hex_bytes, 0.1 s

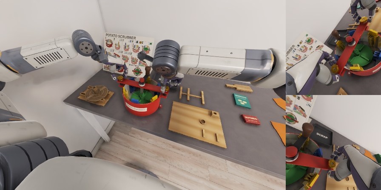R 116 319 351, 0 100 0, 61 0 79, 40, tips 15 19 124, 24 74 125, 6 74 125, -10 40 62, -22 40 55. L -126 319 437, 0 100 0, -75 0 -66, 37, tips 15 -20 124, 23 -73 125, 6 -73 125, -10 -40 66, -21 -39 60. Base. Camera 480, 0 73 69, 100 0 0

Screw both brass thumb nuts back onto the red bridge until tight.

80080080080180058EC048098837D98007BA7F38017B87F48008077E68027FC7E68008008008008008009CE800800800800800800800800800800800800800800800800800800
